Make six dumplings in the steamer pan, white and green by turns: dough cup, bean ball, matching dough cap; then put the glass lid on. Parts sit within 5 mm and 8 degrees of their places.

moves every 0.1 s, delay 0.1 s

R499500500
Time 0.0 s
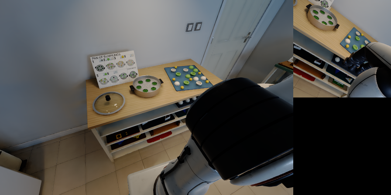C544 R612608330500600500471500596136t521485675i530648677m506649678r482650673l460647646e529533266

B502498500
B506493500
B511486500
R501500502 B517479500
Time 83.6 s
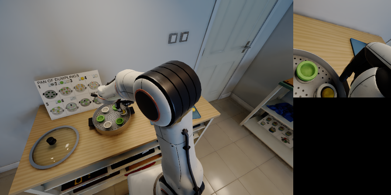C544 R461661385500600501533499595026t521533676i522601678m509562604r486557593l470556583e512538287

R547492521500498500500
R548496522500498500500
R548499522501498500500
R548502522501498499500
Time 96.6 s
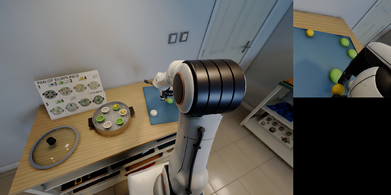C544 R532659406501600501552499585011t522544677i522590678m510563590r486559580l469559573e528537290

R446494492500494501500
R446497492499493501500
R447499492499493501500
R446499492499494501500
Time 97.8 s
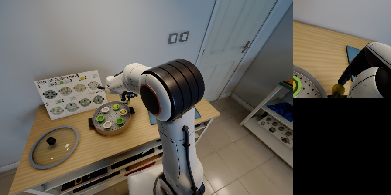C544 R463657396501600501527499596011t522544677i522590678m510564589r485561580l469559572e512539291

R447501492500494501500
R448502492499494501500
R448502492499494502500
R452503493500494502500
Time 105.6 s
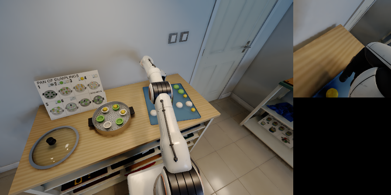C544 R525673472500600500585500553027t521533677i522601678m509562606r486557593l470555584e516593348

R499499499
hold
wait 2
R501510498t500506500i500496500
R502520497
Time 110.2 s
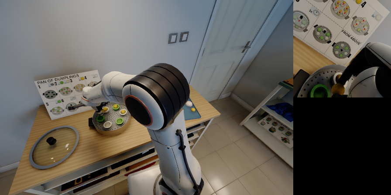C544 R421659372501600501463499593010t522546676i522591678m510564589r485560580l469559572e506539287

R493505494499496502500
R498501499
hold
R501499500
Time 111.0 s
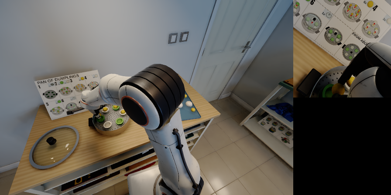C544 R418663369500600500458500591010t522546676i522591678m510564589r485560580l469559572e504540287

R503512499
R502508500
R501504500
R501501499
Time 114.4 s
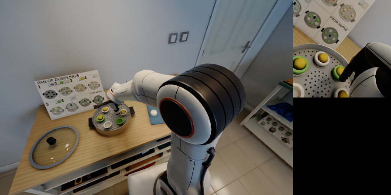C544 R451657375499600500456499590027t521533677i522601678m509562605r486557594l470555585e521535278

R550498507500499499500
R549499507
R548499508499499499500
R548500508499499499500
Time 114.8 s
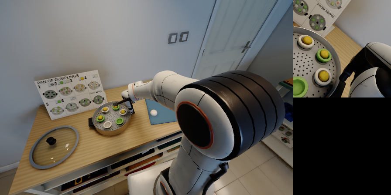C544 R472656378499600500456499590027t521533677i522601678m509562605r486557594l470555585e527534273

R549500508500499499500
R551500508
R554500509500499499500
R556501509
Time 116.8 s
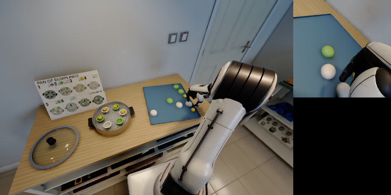C544 R588664398499600499450500587027t521533677i522601678m509562605r486557594l470555585e555545301

R514524502
R504516500
hold
hold
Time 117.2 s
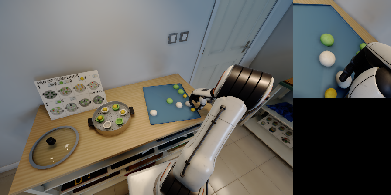C544 R594673399499600500449500586027t521533677i522601678m509562605r486557594l470555585e562550307

hold
hold
hold
R497499499
hold
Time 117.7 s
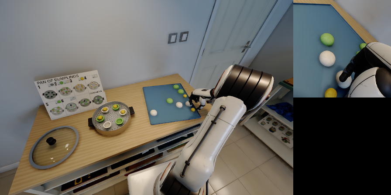C544 R594673399500600500450500586027t521533677i522601678m509562605r486557594l470555585e562550307

hold
hold
R500510498t500505500i499496500
R501521497
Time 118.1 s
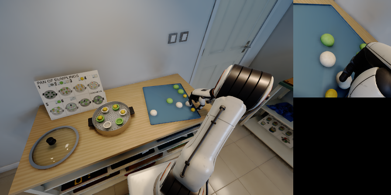C544 R593673399500600500450500586027t521533677i522601678m509562605r486557594l470555585e561550306

R501521498t500505500i500495500
R500513499t500504500i500495500
R499506499t500504500i500495500
Rt500504500i500495500
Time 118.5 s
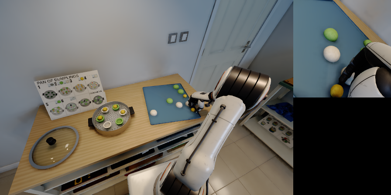C544 R594681399500600500450500586018t521539677i522596678m509562605r486557594l470555585e564553309

Rt500504500i500495500
Rt500504500i500495500
Rt500501499i500497499
Rt500505498i500494498m500500497r500500497l500501498
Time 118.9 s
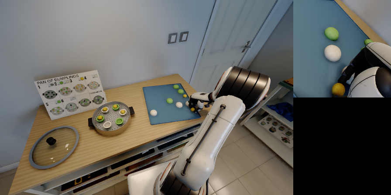C544 R594682399500600500450500586012t521543677i522591679m509562605r486557594l470555585e564553309

Rt501507498i501493498m500499495r500500496l501500496
Rm500500495r500500496l501501496
Rt501507499m500500495r500500496l501501496
R499497499m500500496r500500496l501501496
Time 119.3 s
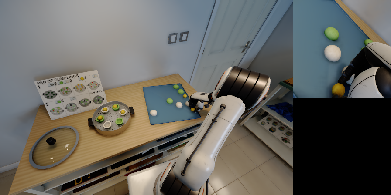C544 R594682399500600500450500586011t521543676i522590678m509562601r486557590l470556581e564553309

R499488499m500500496r500501496
R497476499500499500500t501507498m500500496r500501496l500501497
R488464496500496500500m500500496r500501496l500501497
R477458493500493500500t501507498i501493498m500500496r500501496l500501497
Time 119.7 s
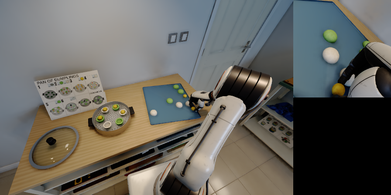C544 R593677399500600500449500586010t521544676i522590678m509562596r486558585l470557577e562551307

R464463490499491500500m500500496l500501497
R454472488499489500500m500501497r499502498
R447480486499488501500
R446486485499488501500i500494499m500502499r499502499
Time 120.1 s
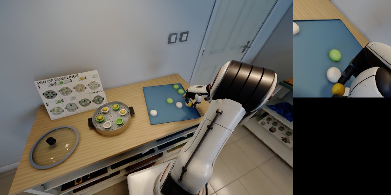C544 R579662395501600501439500579010t522544676i522589678m509562590r486559581l469559573e553543299

R445491485499489501500
R444494485499489501500
R444496485499489501500
R444498485499488502500
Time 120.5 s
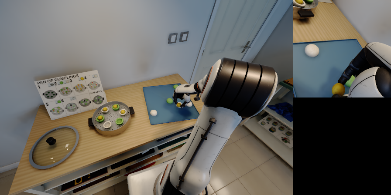C544 R556657389502600501426501568011t522544676i522590678m509564589r485561580l469559572e543538292

R444500485499488502500
R445500485499489501500
R445500485500489501500
R445500485500489502500
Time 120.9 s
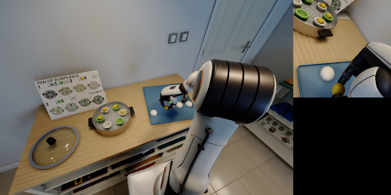C544 R533657383502600500416502554011t522544676i522590678m509564589r485561580l469559572e536536286

R445500485499489502500
R444500485499489502500
R444500485500489502500
R445500485500488502500
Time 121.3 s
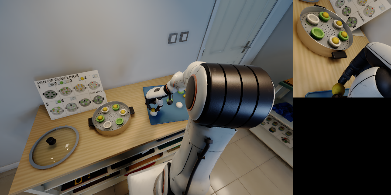C544 R509657377502600500408502539011t522544676i522590678m509564589r485561580l469559572e532535282

R445499485500488502500
R445499485500489502500
R444500485500489502500
R444500485500489502500
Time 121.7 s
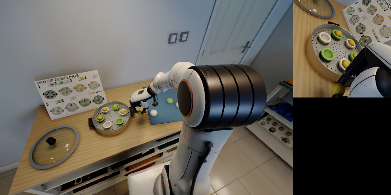C544 R485657370502600500403502523011t522544676i522590678m509564589r485561580l469559572e528535282

R445500485500489502500
R445500485500489502500
R446501485500489502500
R446503485499489502500
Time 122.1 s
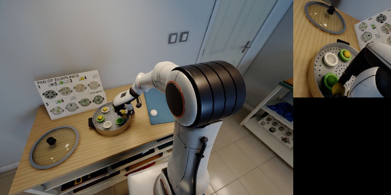C544 R461657364502600500400502506011t522544676i522590678m509564589r485561580l469559572e523536285

R448504486500489502500t500506499i501492498r500501499
R453505487500489502500
R465507490500492502500
R477509493500494502500
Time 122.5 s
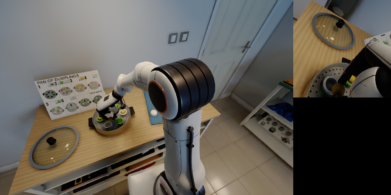C544 R439659358502600500401502490011t521544676i522590678m509564589r486561580l469559572e515538291

R490506496
hold
hold
R501499500
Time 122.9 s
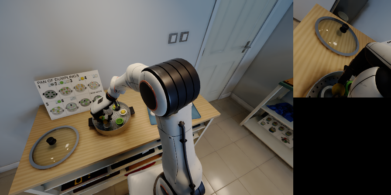C544 R433661356501600500401501484011t521544676i522590678m509564589r486561580l469559572e512540294

hold
hold
R502499500
R503499500
hold
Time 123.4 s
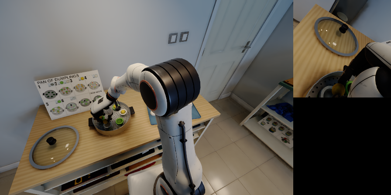C544 R433661357500600500401500485011t521544676i522590678m509564589r486561580l469559572e512540294

hold
hold
R503507500
R504514500
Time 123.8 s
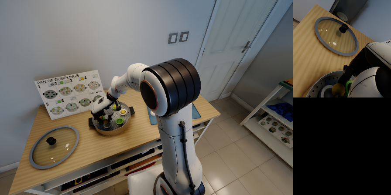C544 R433661357500600500401500484011t521544676i522590678m509564589r486561580l469559572e512540294

R504515500
R502511500500500500500
R502508500
R501505500
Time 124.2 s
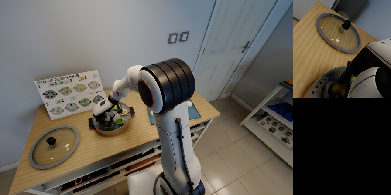C544 R434668357500600500401500484011t521544676i522590678m509564589r486561580l469559572e511541297

hold
R501500499
hold
hold
Rt501505499i501495499
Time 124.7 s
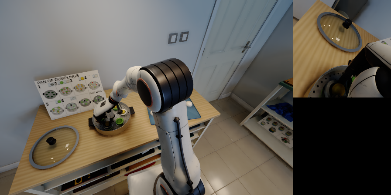C544 R434669357500600500401500484011t521544676i522590678m509564589r486561580l469559572e510542298

Rt500502500i500498500
Rt500499500i500501500
Rt500499500i500501500
Rt500498500i500502500
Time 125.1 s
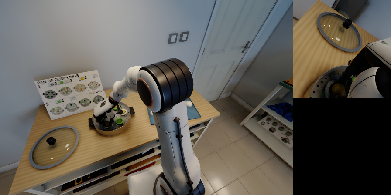C544 R434669357500600500401500484013t521543677i522591678m509564589r486561580l469559572e510542298

Rt500498500i500502500
Rt500495500i499506500m500499502r500499502l500499502
Rt500492500i499508500m500501505r500500505l501497504
Rm500500507r500499506l501498507
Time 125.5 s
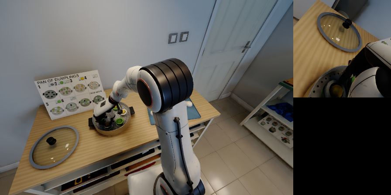C544 R434669357500600500401500484020t521538677i521596678m509564591r486560581l469558574e510542298

Rm500496508r500495506l501499504
Rm499498509r500496506l500500502
Rm499499507r500499507l500500502
R501497499m500500503
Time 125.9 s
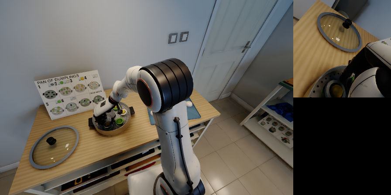C544 R434669357500600500401500484026t521534677i521601679m509561602r486556590l469556579e510542298

R502489500m500501503l501500502
R506479502500501500500m500501502r500500501l501500502
R520475510500506500500l500500502
R536478517500510500500l500500502
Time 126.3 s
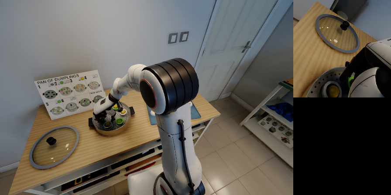C544 R436663358500600500401500486026t521533677i521601679m509562605r486557594l470556582e512540296

R545484522500513500500l500500502
R548490525500515500500l501499502
R549495525499516499500
R549496525500516499500
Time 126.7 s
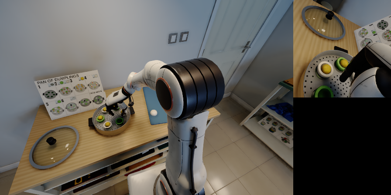C544 R455657368499600500400499507026t521533677i521601679m509562605r486557594l470556585e520537290

R550497526500517499500
R550498526500517499500
R549500526500516498500
R549500525500516498500
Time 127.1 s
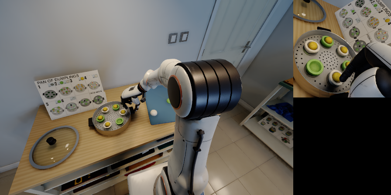C544 R476656379499600499405499531026t521533677i521601679m509562605r486557594l470555585e525536288

R550500526501516498500
R550500526501516499500
R550500526501516499500
R548500525500516498500
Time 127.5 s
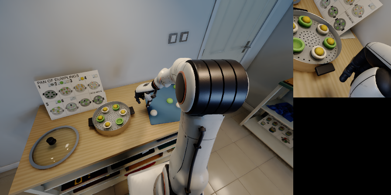C544 R497656391499600499415499553026t521533677i521601679m509562605r486557594l470555585e529537290

R549500526500517498500
R549500526501517499500
R549499526501516499500
R549500525501516498500
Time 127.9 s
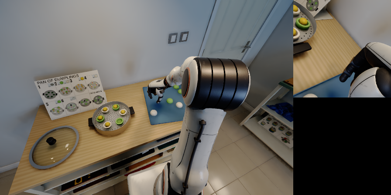C544 R518656402499600499431500572026t521533677i521601679m509562605r486557594l470555585e533538294

R549500526501517498500
R549500525501517499500
R550499526501516499500
R549500525501516499500
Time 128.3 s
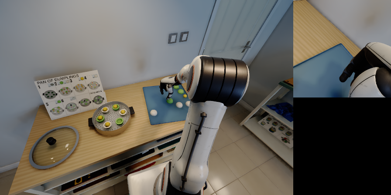C544 R539656413499600499450500587026t521533677i521601679m509562605r486557594l470555585e538540299

R548501526501516498500
R548502526501516498500
R548504525501516498500
R548506525501517499500
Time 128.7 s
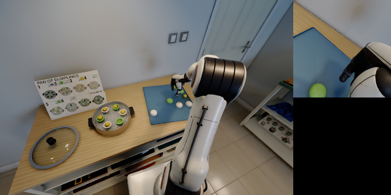C544 R560657425499600499472501596026t521533677i521601679m509562605r486557594l470555585e543544307

R547510525501517499500
R545515524501517498500
R540522522501516498500
R532526518501516498500
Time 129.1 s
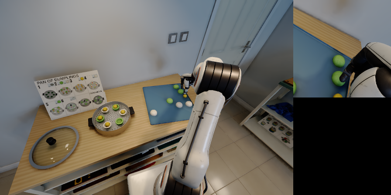C544 R579663435499600499497501600026t521533677i521601679m509562605r486557594l470555585e550551316

R519526510502513498500
R508521505502509498500
R501512501
R499504500501501499500
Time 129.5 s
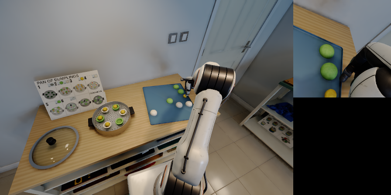C544 R587673440499600499514501599026t521533677i521601679m509562605r486557594l470555585e553558322

hold
hold
hold
hold
R498499498
